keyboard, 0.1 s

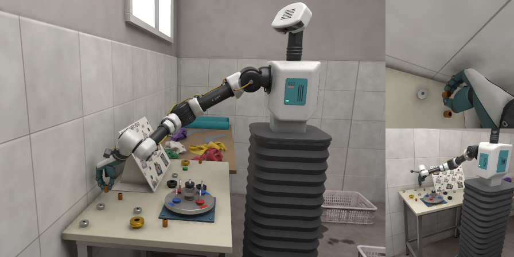R -330 460 1084, 0 100 -1, -90 0 43, 12, tips 16 33 124, 24 59 125, 6 59 125, -10 41 61, -21 40 55. Base. Camera 1379, 0 20 98, 100 -2 0

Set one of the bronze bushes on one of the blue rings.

> d13 r11 s12 q1 x12 thumb -1 1 0 ring 0 1 -1
